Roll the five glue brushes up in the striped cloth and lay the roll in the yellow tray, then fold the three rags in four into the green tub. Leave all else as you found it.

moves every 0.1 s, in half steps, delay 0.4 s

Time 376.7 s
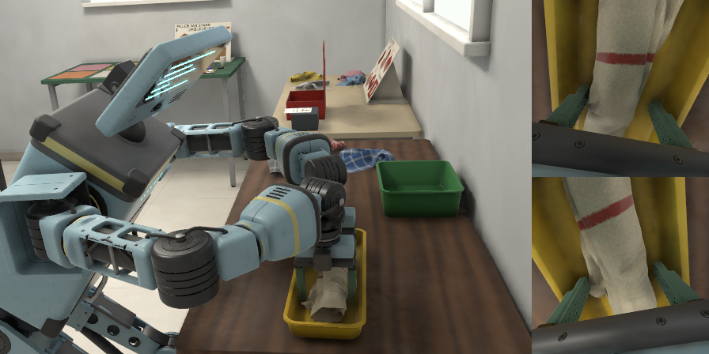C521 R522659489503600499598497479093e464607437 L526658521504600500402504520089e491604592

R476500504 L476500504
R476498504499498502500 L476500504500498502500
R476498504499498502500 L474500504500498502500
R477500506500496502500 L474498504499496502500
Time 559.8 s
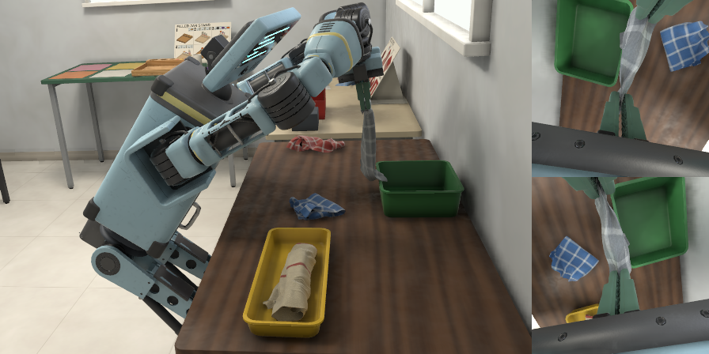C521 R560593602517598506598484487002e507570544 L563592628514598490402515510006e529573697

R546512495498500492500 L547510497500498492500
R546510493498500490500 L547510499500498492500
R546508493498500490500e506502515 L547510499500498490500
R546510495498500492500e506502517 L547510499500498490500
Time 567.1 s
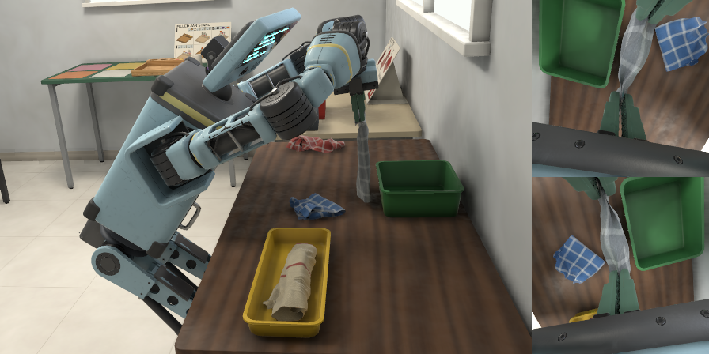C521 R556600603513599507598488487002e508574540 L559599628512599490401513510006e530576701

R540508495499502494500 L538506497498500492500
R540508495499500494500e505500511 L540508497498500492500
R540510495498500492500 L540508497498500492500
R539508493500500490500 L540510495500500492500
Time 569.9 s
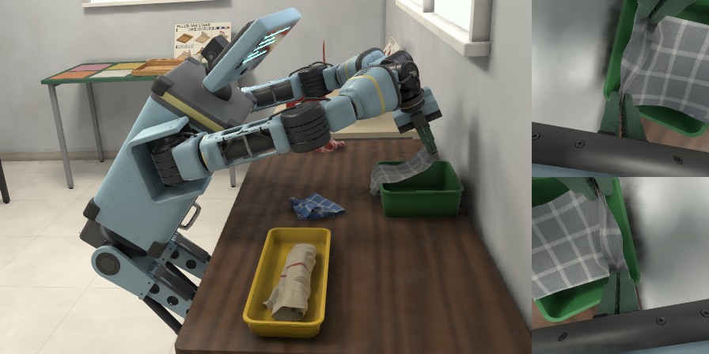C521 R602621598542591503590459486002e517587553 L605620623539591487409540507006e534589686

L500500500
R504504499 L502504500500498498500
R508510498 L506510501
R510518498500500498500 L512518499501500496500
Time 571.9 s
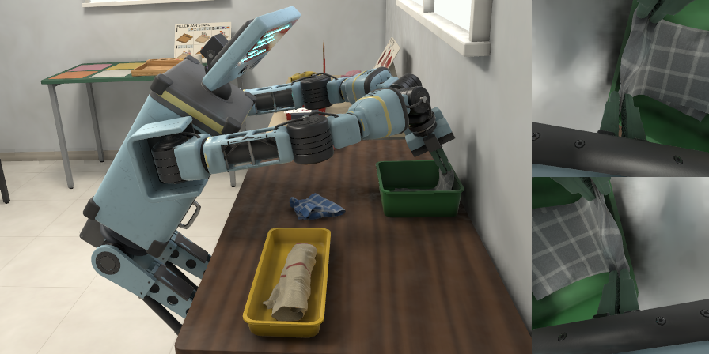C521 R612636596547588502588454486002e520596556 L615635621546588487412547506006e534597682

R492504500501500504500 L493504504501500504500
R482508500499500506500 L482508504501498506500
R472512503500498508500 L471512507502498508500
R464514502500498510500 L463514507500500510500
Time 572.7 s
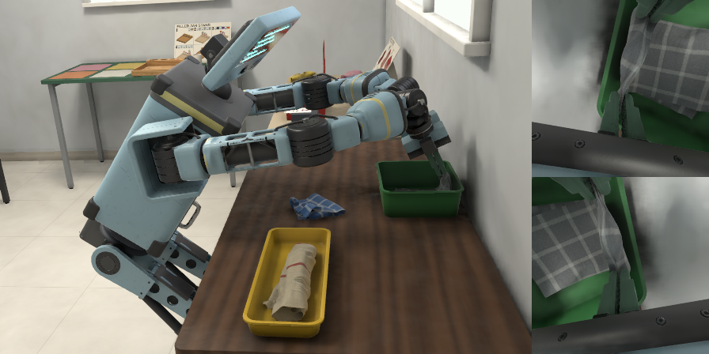C521 R608638597543590503589457486002e520597554 L610637622542590488410543506006e535598684

R469532501500496516500 L466532506502498518500
R469534501498496519500 L466532504504498516500
R471534501498496519500 L470534505504496518500
R474534502500496516500 L472536505504496518500
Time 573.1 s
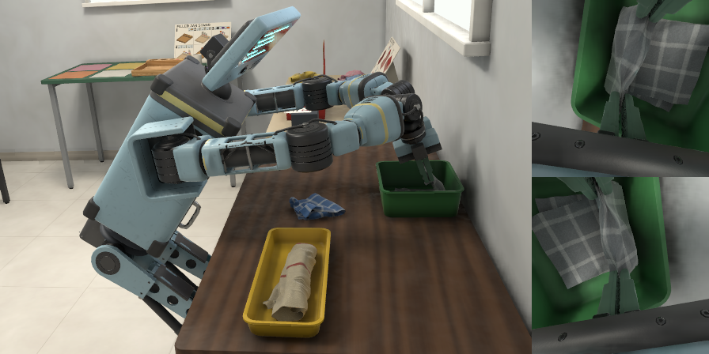C521 R600643597534594505594467489002e519598550 L602642623532594489406533506006e536599688

R478538501500496516500 L474538504502498516500
R481538498499496515500 L478538503501500514500
R485532499501498512500 L484532504501498514500
R489524498500498510500 L488522501502498510500
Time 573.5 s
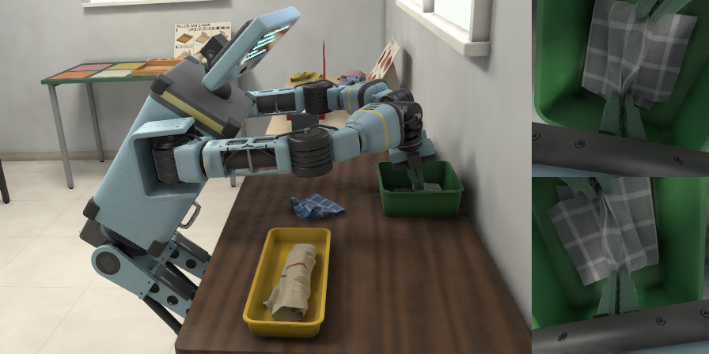C521 R594650598522597506597479492002e519602550 L596649623521597491402521504006e536603689

R494512499 L492512502501500506500
hold
hold
hold
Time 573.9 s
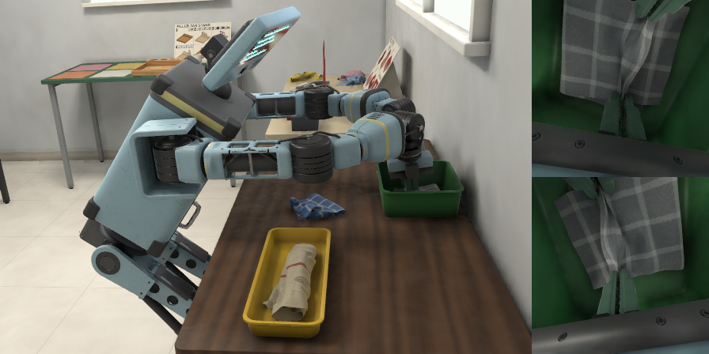C521 R590657598512599507599488494002e520606551 L592657624511599492401512504006e536607688

R495500497500500500534 L496498501500500500530
R491498498 L492496502
R492498500 L492496500
R492498502 L489498498
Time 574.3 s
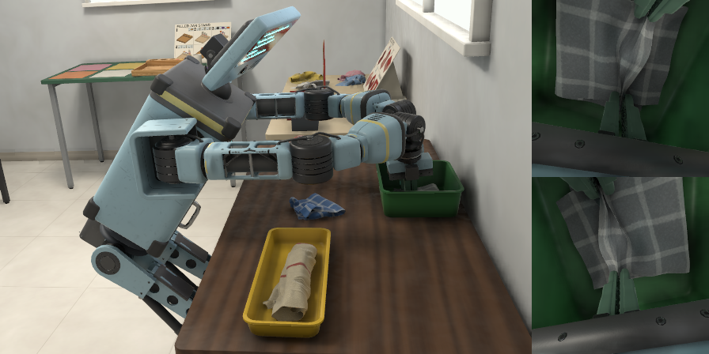C521 R590658598511599507599490494002e520606552 L591657624510599492401510504006e536608687

R490500500 L490500500
R490498500 L492500500
R494488499 L494488501
R496474499 L494474501
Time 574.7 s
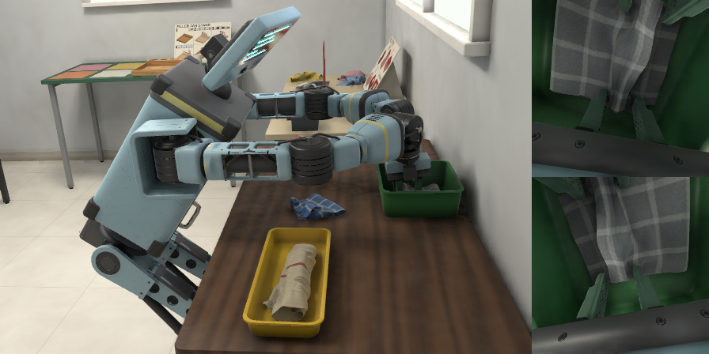C521 R588658598511599507599490494036e520606550 L590657624510599492401510504036e536608689

R495454497 L495454503
R493438497 L495438503
R491424496 L493424506
R493424496 L493424506
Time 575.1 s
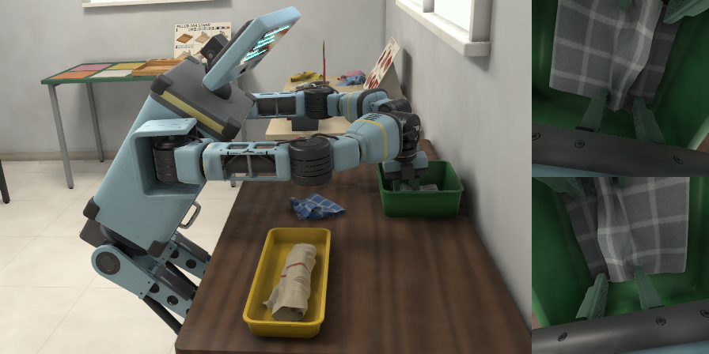C521 R587656598511599507599490494036e519606548 L588655624510599492401510504036e537607690

R495450495e499466502 L495450503
R498484499e498482500 L498484500
Re500496500
hold
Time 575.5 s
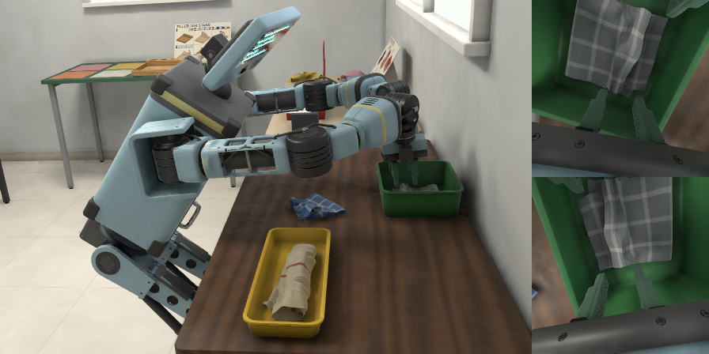C521 R585642597511599507599490494036e518600548 L587641625510599492401510504036e536601691

hold
hold
R505508503500500502493 L503508497500500502493
R509516504499500504500 L509516496501500504500
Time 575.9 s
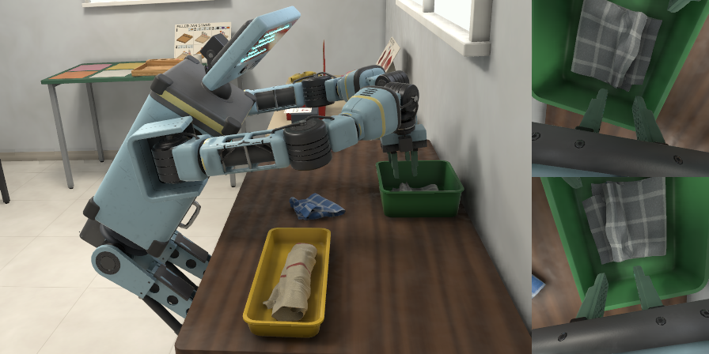C521 R585638597511599507599490494036e518596548 L586637625510599492401510504036e536598691

R514526505499502506493 L515524494501502506493
R516530507500502508500 L517530494502504508500
R516534507500502508500 L517534492500504508500
R515536505502504508500 L517536492500504508500
R513536503501504506500 L515536494
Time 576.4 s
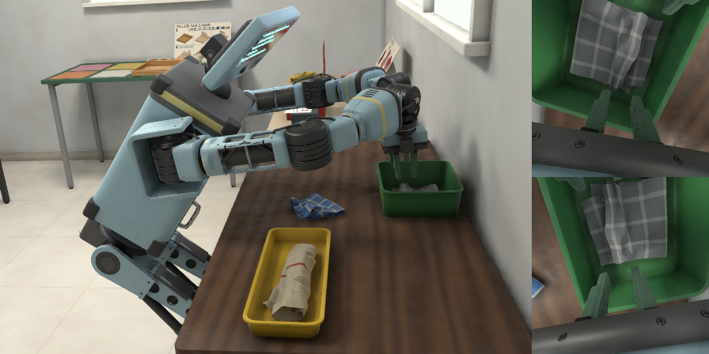C521 R586639597509599506599491494029e519597550 L587639625508599493400509504029e536599689

R509538502 L509538496500502502500
R504540501499502502500 L506540499500502502500
R504538499 L506538499500502502500
R502532500 L504532499
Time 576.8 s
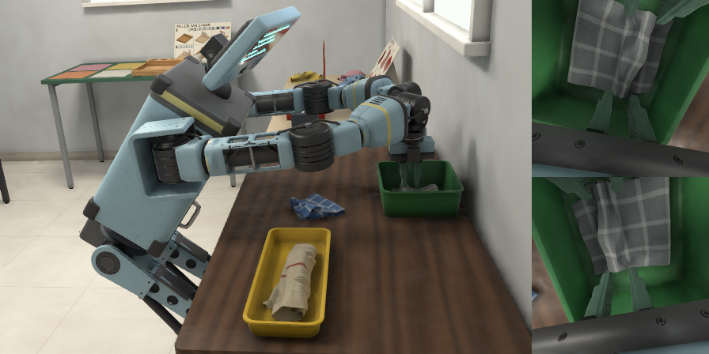C521 R589647598503600507600498492022e521601557 L591646623502600493400502507022e535602681

R502524500 L502524500500502500500
L502510500
R500504502 L500504500
hold
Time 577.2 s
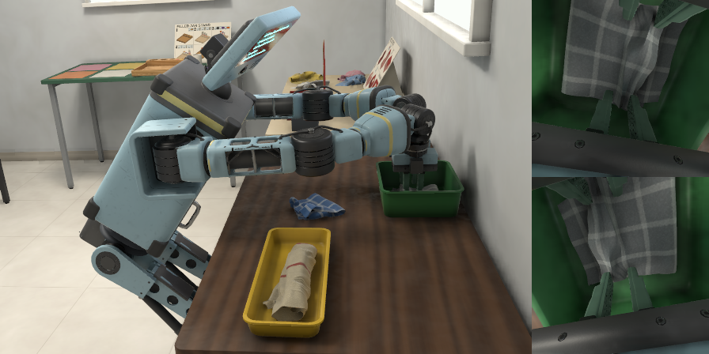C521 R590655599501600506600500491022e521605560 L593654623500600493400501509022e534606677

R500500500
hold
hold
hold
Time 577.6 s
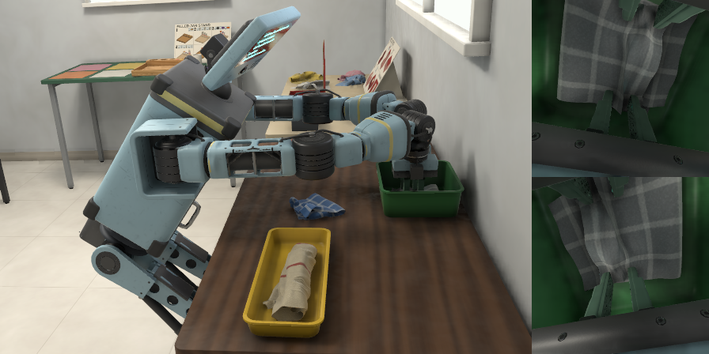C521 R591658599501600506600500491022e522607560 L593657623500600493400501510022e534608676

R500498500
hold
hold
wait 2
R500502500
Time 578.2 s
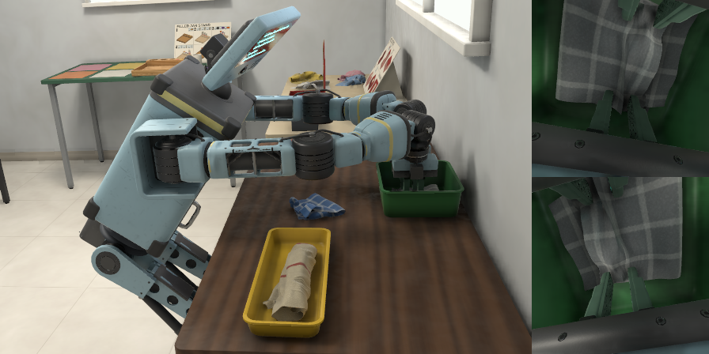C521 R591658599501600506600500491022e522607560 L593657623500600493400501509022e534608677

R500504500 L500502500
R500504500
L500502500
R500502500
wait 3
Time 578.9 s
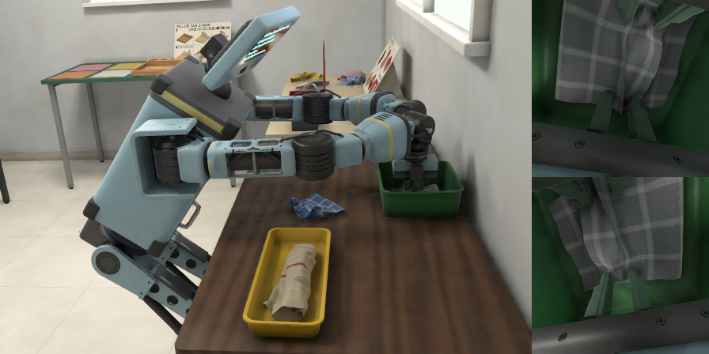C521 R591658599501600506600500491022e522607560 L593658623500600493400501509022e534608677

R498500500500500502520 L498502500500500500520
R494500499 L494502501
R490500500 L490502500
R488500501 L488502501
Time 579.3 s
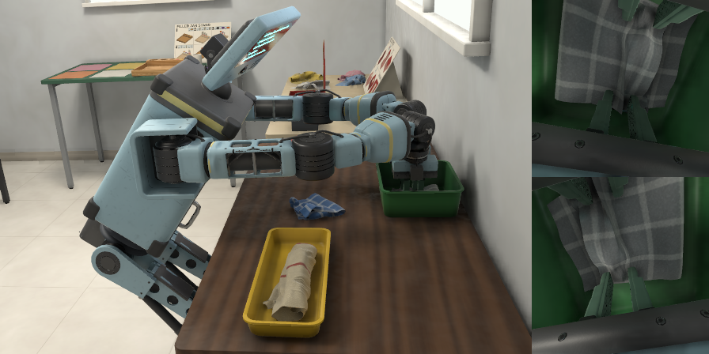C521 R591658599501600506600500491022e522607560 L593658623500600493400501509022e534608677

R490500500 L492502500
L496502501
hold
R500502502 L500502500
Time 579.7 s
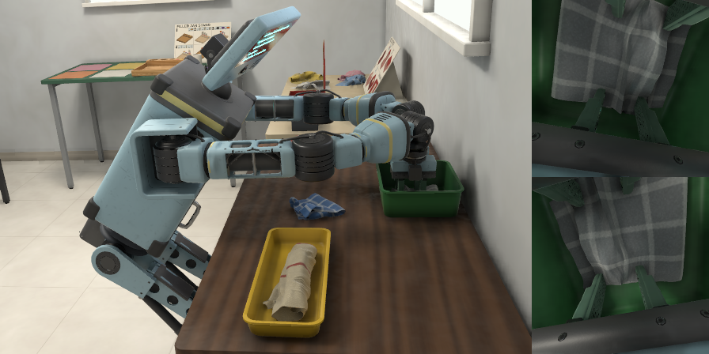C521 R589658599500600507600500491042e521607559 L591658623500600493400501509042e535609679

hold
hold
hold
R500486498 L500484500
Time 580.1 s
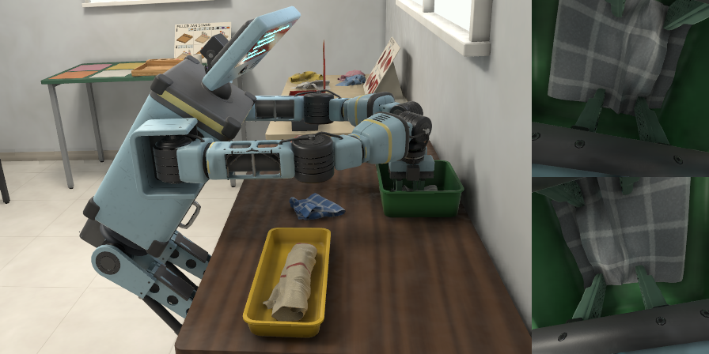C521 R588658599500600507600500491042e521608557 L590658623500600493400501509042e535609681

R500468498 L500468502
R499444496 L501444504
R499428496 L499428506
R499414494 L499414504
R499416494 L499416504
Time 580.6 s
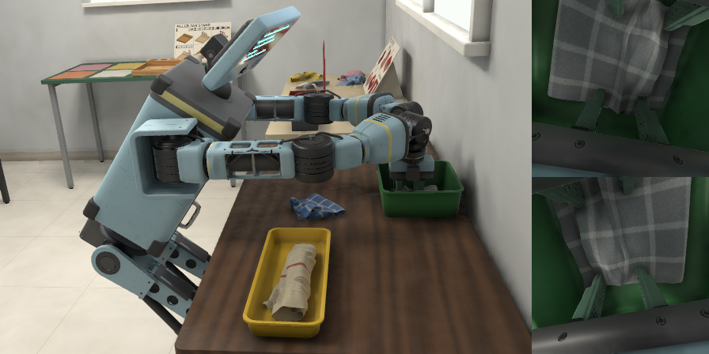C521 R588658599500600507600501491042e521607557 L591658623500600493400500509042e535609680

R499446496 L501446504
hold
R502500500
L500502500
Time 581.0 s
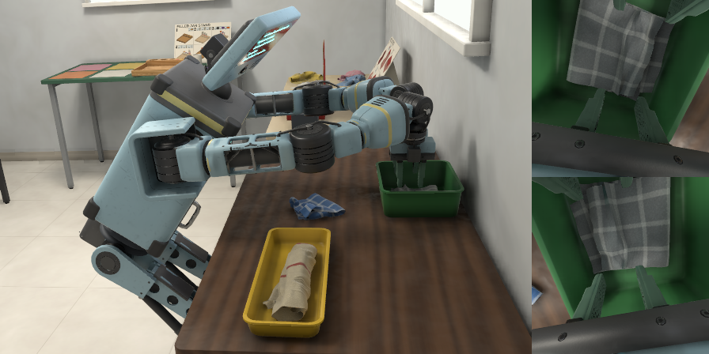C521 R588643598500600507600500491042e521600558 L591643624500600493400501509042e535601680

hold
B499500500
B491499500
B476497500
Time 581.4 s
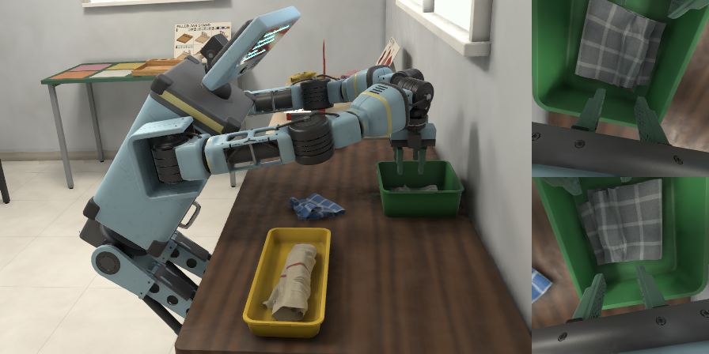C521 R588636597500600507600501491042e521597559 L591636624500600493400501510042e534598678

L496496499500500500500 B461495501
B452494501
B451494500
B459495500
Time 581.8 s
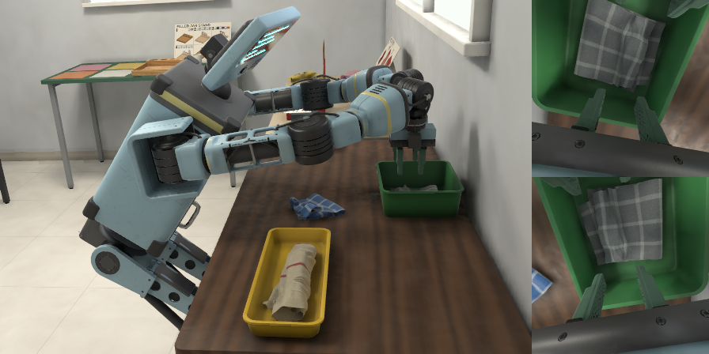C521 R587637597500600507600501491042e519597559 L590637625500600493400500510042e533598678

L504504501 B472496500
hold
hold
hold
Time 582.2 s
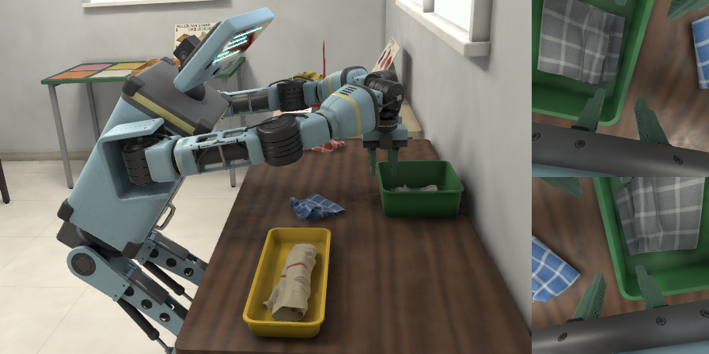C521 R567636597500600507600500491042e501597559 L570636624500600493400500509042e513598677

hold
hold
hold
hold
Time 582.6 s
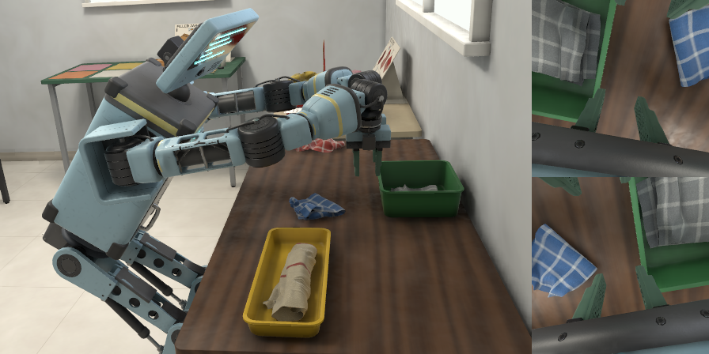C521 R560636597500600507600500491042e493597559 L563636624500600493400501509042e506598678

R498502500500502500503 L498502500500500500503
R483502498500508500500 L484502502500494500500
R464504496500514502500 L466504504500488500500
R443508495500524502500 L446508507500482502500
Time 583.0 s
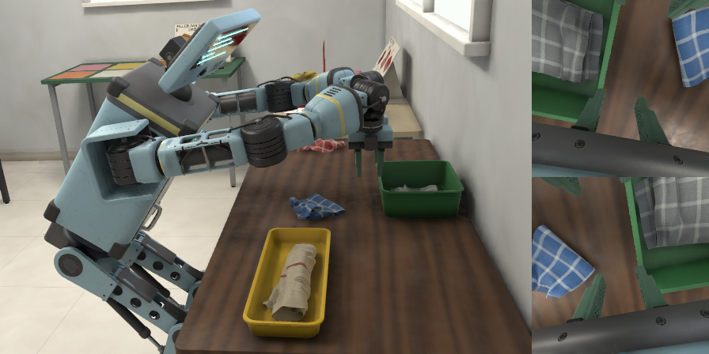C521 R561636597500600507600500491042e494597559 L563636624500600493400500509042e507598677

R427510495500532502500 L431510510499476502500
R418510493501536504500 L423510512499474502500
R418510493501536504500 L423510512500474502500
R418512493501536504500 L422510510501474504500
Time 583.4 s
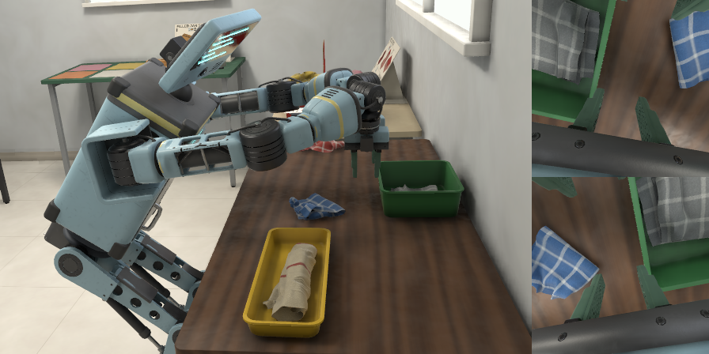C521 R557637597500600507599501485045e493598554 L560637625500600493400500505045e508599683

R418512493501536504500 L422510508499474504500e502512543
R418510493501536504500e473504449 L422512508499474502500e499492541
R418510493501536504500e471496454 L420512511501474504500e498488535
R418506493501536504500e471496457 L420506511501474504500e496494528
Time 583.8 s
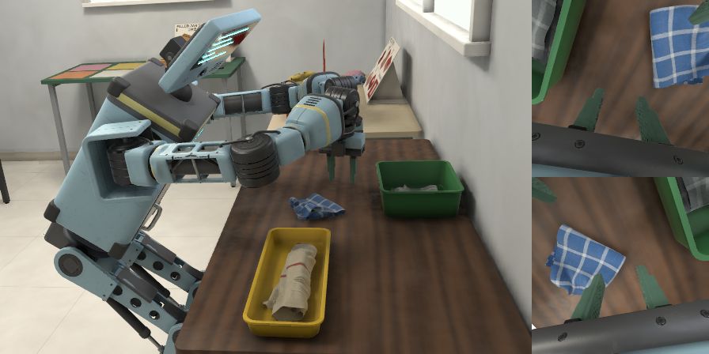C521 R541639595501600507592502461045e488601538 L544639627500600493401499487045e509605697

R420514492501534506500e475506463 L424512510501474504500e496504528
R437510494501528504500 L440510508499480502500
R454506497500520502500 L456506506499486502500
R475504500499510502500 L476502504500492502500
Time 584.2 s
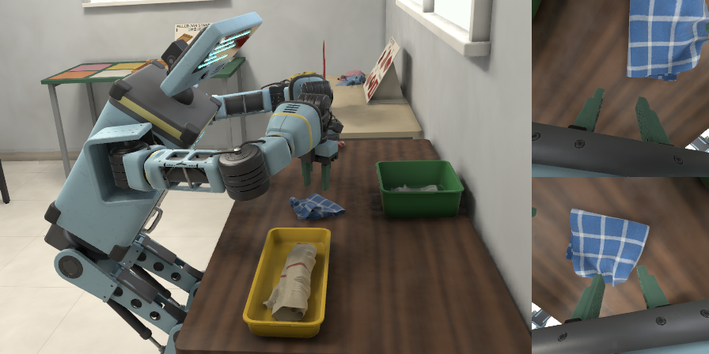C521 R523641594502600507578503438045e482603526 L527641629500600493405498468045e509605706

R492502500
hold
hold
hold
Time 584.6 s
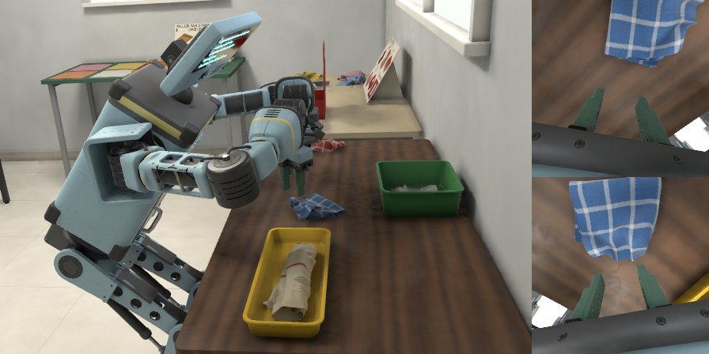C521 R509643592501600507563505423045e477604520 L514643631499600493411496454045e509605711

hold
R506506501500504500500 L501498504
R511512502498508500500 L501494512498500500500
R515520503494512501500 L501490520
R517526504492514502500 L500488527498500500500
